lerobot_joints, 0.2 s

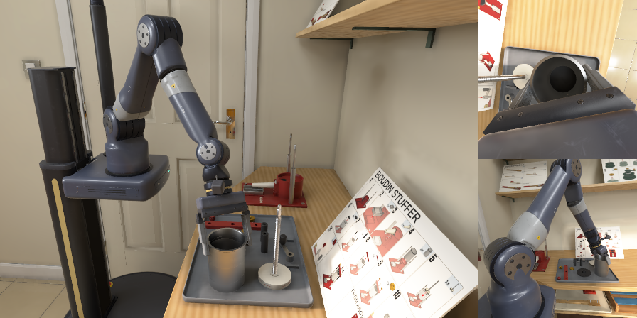R joints 40 48 90 -35 19 -124, 451 -388 110, 20 -43 -88, -91 -42 0, 95. Torso joints 555. Base. Camera 507 -1006 546, -5 94 -33, 100 6 2
{"j1.pos": 40.3, "j2.pos": 47.8, "j3.pos": 90.1, "j4.pos": -35.4, "j5.pos": 19.4, "j6.pos": -124.0, "grip.pos": 87, "t1.pos": 555.3, "forward.pos": 0.0, "left.pos": 0.0, "turn_left.pos": 0.0}

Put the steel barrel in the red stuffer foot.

{"j1.pos": 40.4, "j2.pos": 47.7, "j3.pos": 90.3, "j4.pos": -35.6, "j5.pos": 19.1, "j6.pos": -123.8, "grip.pos": 52, "t1.pos": 555.3, "forward.pos": -0.2, "left.pos": 0.0, "turn_left.pos": 0.0}
